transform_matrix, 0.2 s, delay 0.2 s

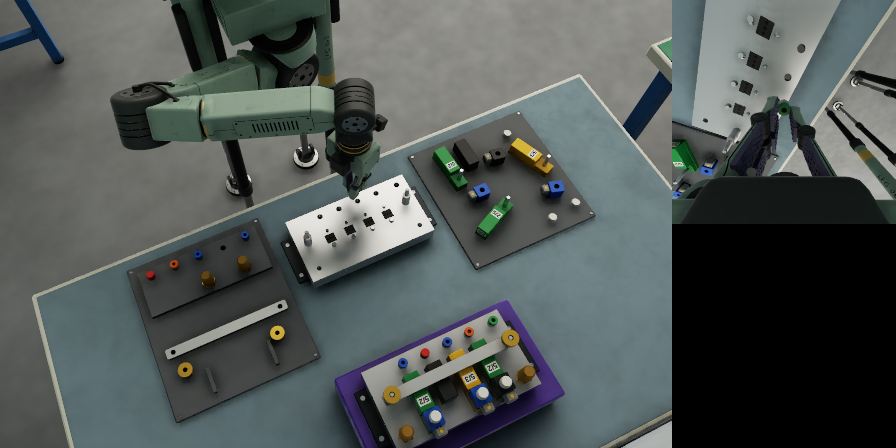R 528 16 94, 0 -1 -100, -91 -42 0, 14. Base. Camera 1079 -246 1149, -41 17 -90, 41 91 -2
matrix: 0.421 -0.907 -0.001 0.528 -0.907 -0.421 -0.005 0.016 0.004 0.003 -1.000 0.094; gripper: 0.014
base: 0.000 0.000 0.000

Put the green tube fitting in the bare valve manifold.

matrix: 0.421 -0.907 0.001 0.535 -0.907 -0.421 0.003 0.109 -0.002 -0.003 -1.000 0.085; gripper: 0.000
